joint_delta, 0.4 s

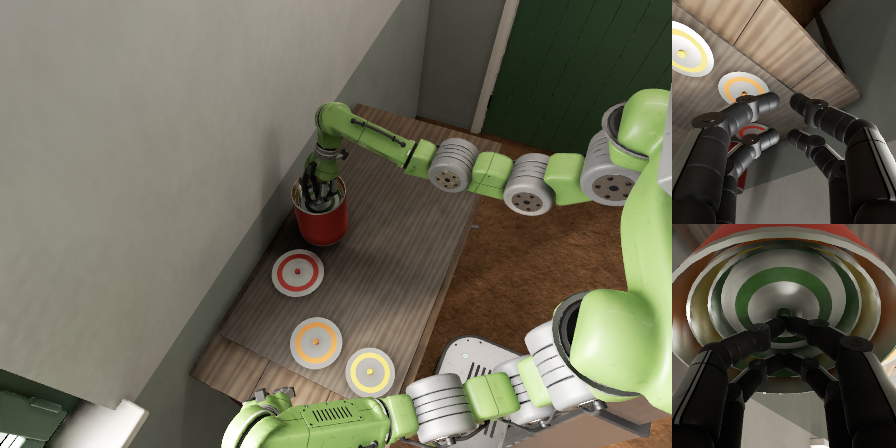R joints 0 46 27 30 60 -116 -119, 710 -105 169, 12 35 -93, -95 32 0, 0, tips 18 -6 146, 18 9 146, -18 4 145, -18 -5 145. L joints 38 6 83 28 142 151 -48, 520 421 245, 25 -28 -93, 75 67 0, 8, tips 18 12 146, 18 -12 147, -18 -11 146, -18 11 146. Torso joints 769. Base. Camera 281 491 1167, 29 -46 -84, -90 -44 -6

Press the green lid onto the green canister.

R500500502499502496503504t501494500i500502500m500507501r500494501 L500501499500500500500501t500500500i500499500m500500500r500500500 B500500500
